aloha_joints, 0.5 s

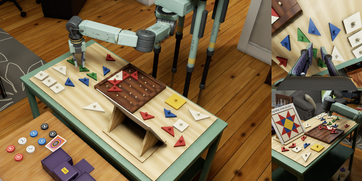R joints -26 107 87 91 73 93 55, 725 -196 925, -1 0 -100, 86 -52 -1, 24. Torso joints 619. Base. Camera 1541 945 2038, -54 -48 -69, -68 73 3
[-0.448, 1.867, 1.520, 1.590, 1.268, 1.622, 0.960, 0.20, 0.619, 0.000, 0.000, 0.000]

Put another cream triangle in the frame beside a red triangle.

[-0.108, 1.833, 1.600, 1.196, 1.316, 1.640, 1.023, 0.20, 0.619, 0.000, 0.000, 0.000]
